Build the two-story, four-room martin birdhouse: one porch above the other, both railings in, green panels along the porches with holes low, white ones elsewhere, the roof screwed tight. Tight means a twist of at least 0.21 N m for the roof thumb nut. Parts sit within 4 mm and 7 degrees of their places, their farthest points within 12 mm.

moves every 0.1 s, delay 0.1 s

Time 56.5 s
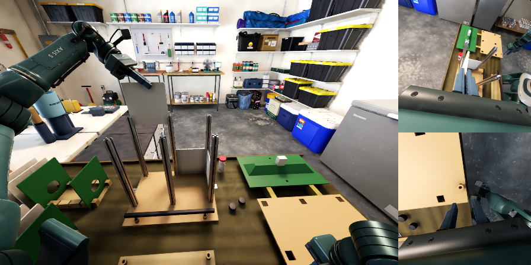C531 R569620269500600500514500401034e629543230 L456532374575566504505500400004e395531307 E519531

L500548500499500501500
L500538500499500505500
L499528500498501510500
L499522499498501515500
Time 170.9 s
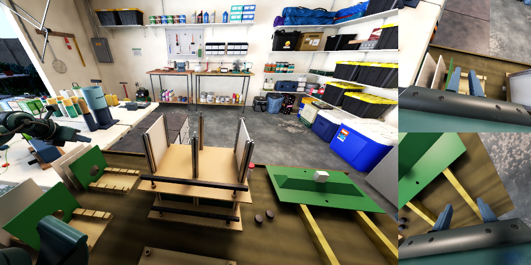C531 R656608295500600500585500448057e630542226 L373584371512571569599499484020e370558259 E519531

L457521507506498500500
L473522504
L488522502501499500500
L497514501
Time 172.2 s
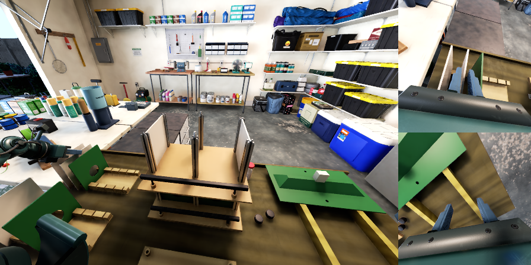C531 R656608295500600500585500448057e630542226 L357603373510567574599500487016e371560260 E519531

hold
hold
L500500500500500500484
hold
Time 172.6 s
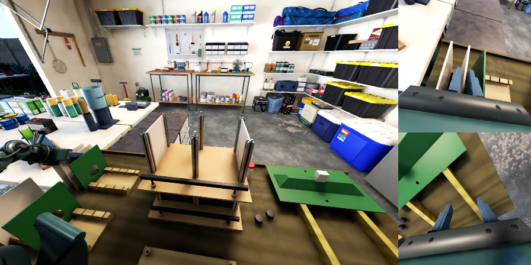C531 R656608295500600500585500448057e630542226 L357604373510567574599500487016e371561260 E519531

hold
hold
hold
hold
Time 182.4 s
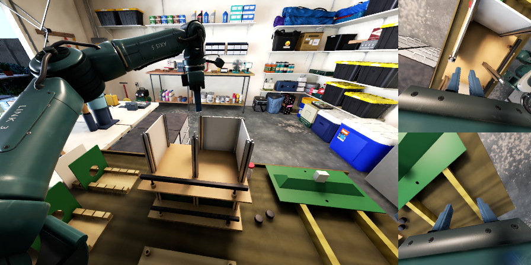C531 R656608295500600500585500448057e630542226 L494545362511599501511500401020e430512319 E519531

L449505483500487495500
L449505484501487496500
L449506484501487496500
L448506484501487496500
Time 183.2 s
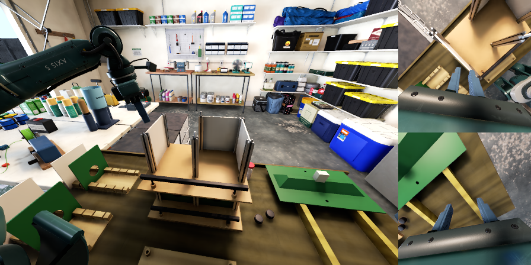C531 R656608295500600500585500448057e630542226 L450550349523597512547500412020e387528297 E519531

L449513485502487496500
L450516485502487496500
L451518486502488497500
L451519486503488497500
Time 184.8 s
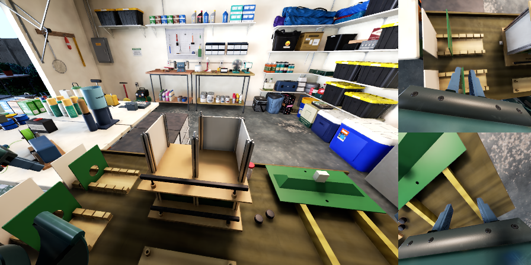C531 R656608295500600500585500448057e630542226 L366581326519586547593499464020e375573238 E519531

L450520486505488499500e507510486
L450520486505488499500e506509489
L454519487504489500500e505508493
L461518489503490500500e504506496
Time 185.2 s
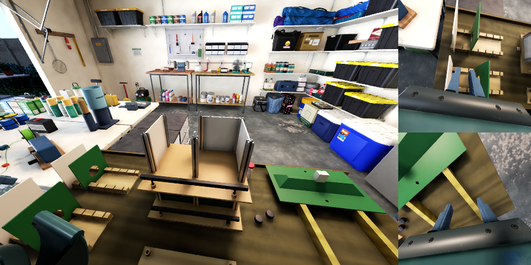C531 R656608295500600500585500448057e630542226 L345590320512583555598499481020e377576234 E519531

L475519494502494500500e504506497
L489520497501497500500e504507497
L497513499
L500505500
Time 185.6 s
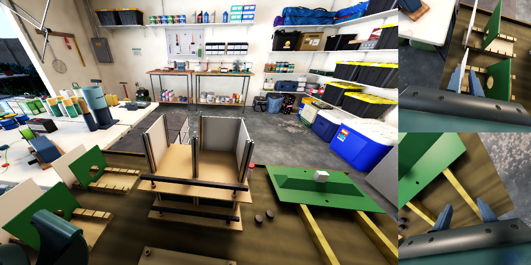C531 R656608295500600500585500448057e630542226 L339597318508581557599499487020e379579232 E519531

hold
hold
L500508501500500500496
L500516501
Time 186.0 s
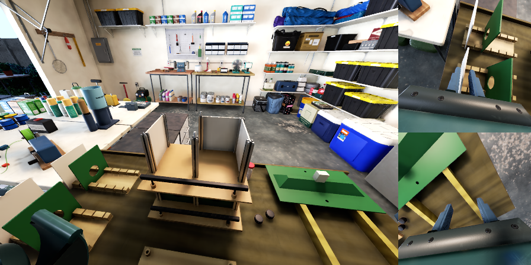C531 R656608295500600500585500448057e630542226 L339598319508582557599499487016e379579232 E519531

L500519500
L501516500
L500510500
L500504500
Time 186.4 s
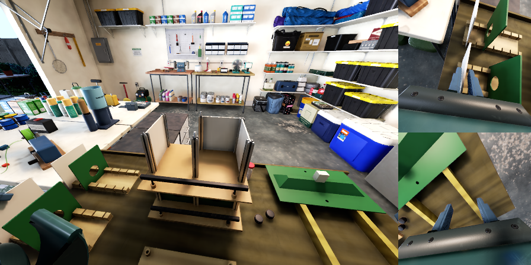C531 R656608295500600500585500448057e630542226 L339605319508582557599499487016e380581231 E519531

hold
L500499500500500500484
hold
hold
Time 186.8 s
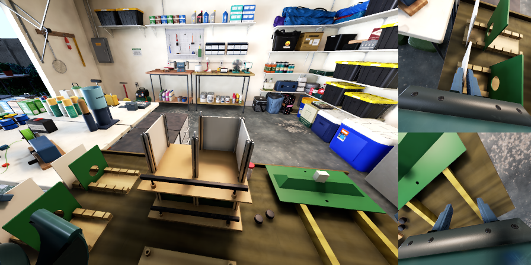C531 R656608295500600500585500448057e630542226 L339605319508582557599499487004e380581231 E519531

hold
hold
hold
L500492500e500501502
L500482500
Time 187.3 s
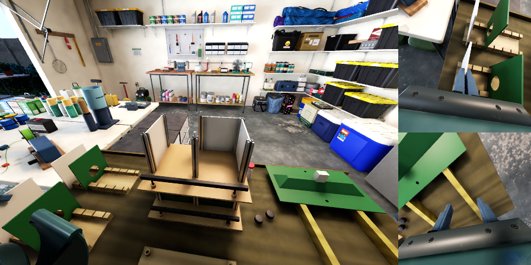C531 R656608295500600500585500448057e630542226 L339604319508582557599499487003e380581232 E519531

L502470501
L505461501
L514455503e493487504
L524453506e494490506
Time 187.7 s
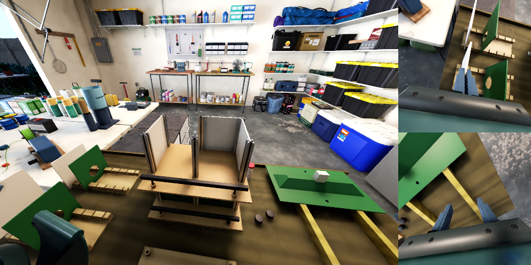C531 R656608295500600500585500448057e630542226 L341589319508582557599499487003e377576233 E519531

L532454508e494490507
L535456509500500500500e494489508
L536457508e493488511
L537458509e492483509
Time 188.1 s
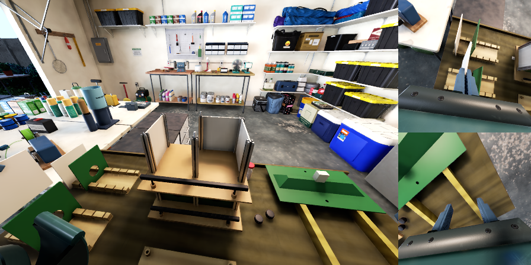C531 R656608295500600500585500448057e630542226 L355570322508582557599500487003e374571236 E519531

L539460509e491477508
L541463510e491472509
L544467511e492474511
L547470512e494480519
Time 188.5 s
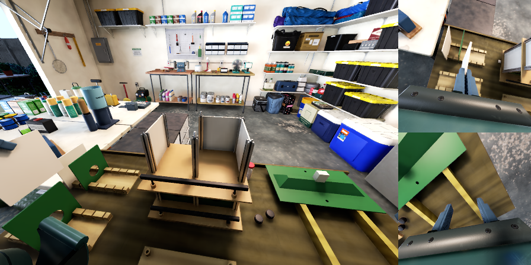C531 R656608295500600500585500448057e630542226 L373554326508582557599500487003e371561240 E519531

L548472512
L548473511
L548474511e496477529
L549473512
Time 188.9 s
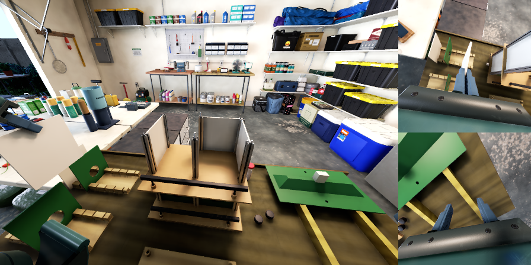C531 R656609295500600500585500448057e630542226 L393543331508582557599500487003e369553252 E519531

L549474512
L549473512
L549474512
L549474512
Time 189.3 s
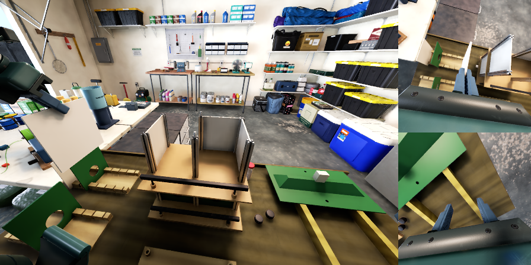C531 R656608295500600500585500448057e630542226 L414532336508582557599499486003e372544273 E519531

L547474512e524477554
L547474511e524470543
L547473511e525463533
L548474511e527463529
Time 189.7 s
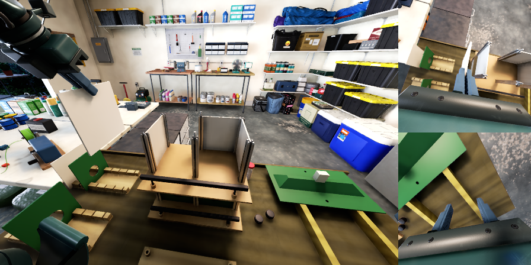C531 R656608295500600500585500448057e630542226 L434521340508582557599499487003e382532292 E519531

L550478512e529463524
L552482513e529461517
L553486512e529461511
L554489512e531463510
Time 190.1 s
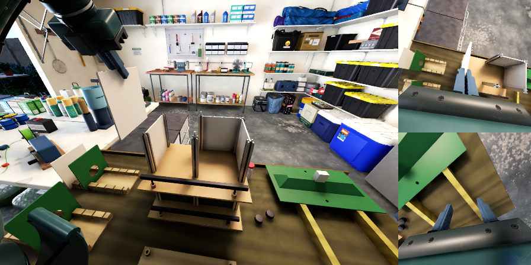C531 R656608295500600500585500448057e630542226 L456513345508582557599499487003e395515300 E519531

L554493513e536470513
L555495514e540476516
L555496514e543480516
L555495513
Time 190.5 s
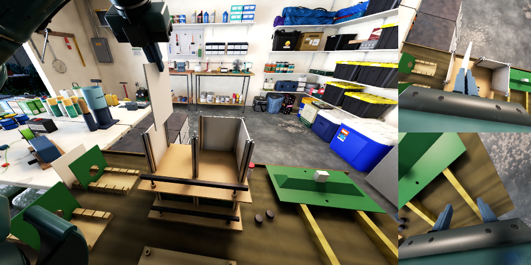C531 R656608295500600500585500448057e630542226 L479510350508582556599499487003e411504306 E519531

L552495512
L547496511
L533503508
L518509504
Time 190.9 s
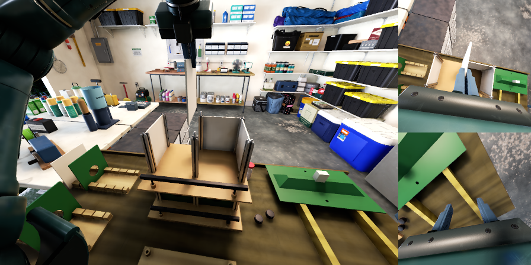C531 R656608295500600500585500448057e630542226 L498509355508582556599499487003e428499310 E519531

L506508501
L501503500
hold
hold
L500502500
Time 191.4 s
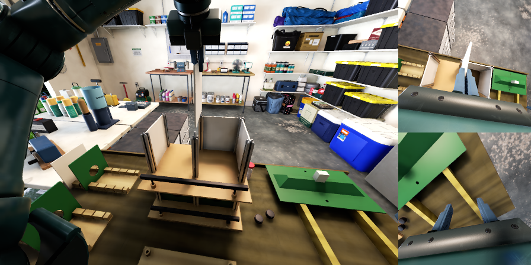C531 R656608295500600500585500448057e630542226 L500511355509582557599499486003e429500311 E519531

L499505500501500500500
L499508500
L500510500
L500512500
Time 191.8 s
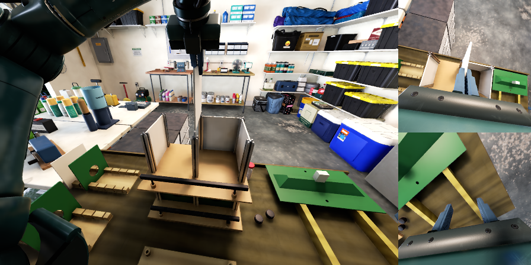C531 R656608295500600500585500448057e630542226 L499514355509581558599499486003e428501311 E519531

L500514500
L500515500
L500514500
hold
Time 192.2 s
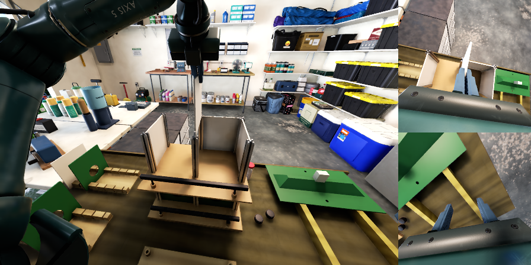C531 R656608295500600500585500448057e630542226 L500520355509581558599499486003e426503313 E519531

L500503500
hold
hold
L500511500500500500506
L500524500
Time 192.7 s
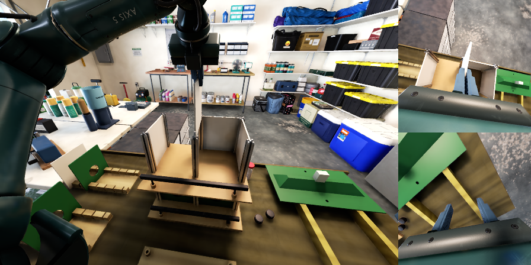C531 R656608295500600500585500448057e630542226 L500521355509581558599499486003e425504313 E519531

L500536500e491511504
L500539500499500500500
L499533499494500501500
L500524499488500502500
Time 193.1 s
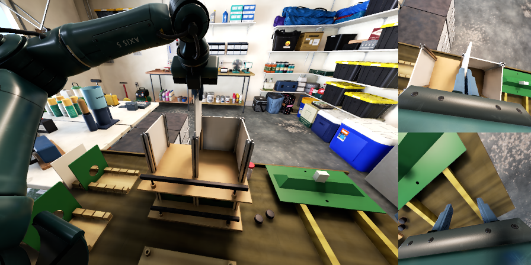C531 R656608295500600500585500448057e630542226 L500536355508582557599499487004e423510315 E519531

L500519498483500502500
L500518497481500502500
L500517497480500502500
L500517497480500503500
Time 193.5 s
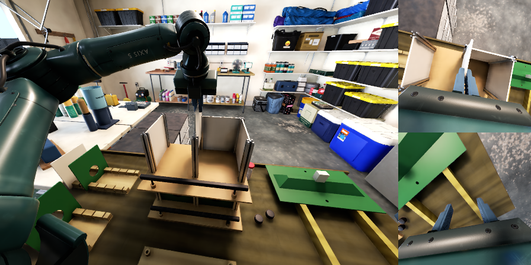C531 R656608295500600500585500448057e630542226 L499544355506593537599499487004e426513318 E519531

L500516497481500503500
L499516496481500502500
L499516497483500502500
L500516498485500502500
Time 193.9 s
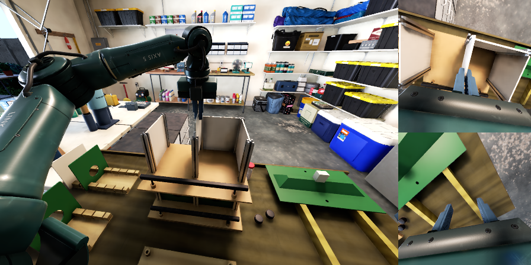C531 R656608295500600500585500448057e630542226 L499551354503599511599499487004e431517321 E519531

L500519498491500502500
L500522498496500501500
L499519499
L499512499499500500510
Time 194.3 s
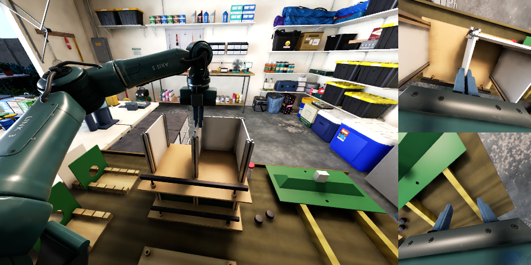C531 R656608295500600500585500448057e630542226 L499559354500600500599500487004e432521323 E519531

L500506499
hold
hold
hold
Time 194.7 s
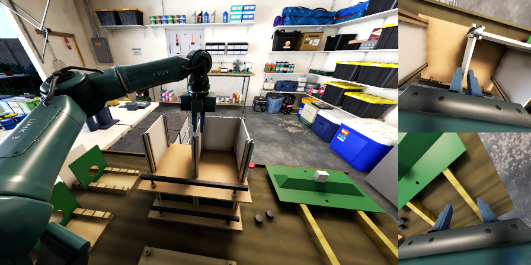C531 R656608295500600500585500448057e630542226 L499561353500600500599500487014e432521323 E519531

hold
L499486501501500500506
L495474501
L483470502503500499500
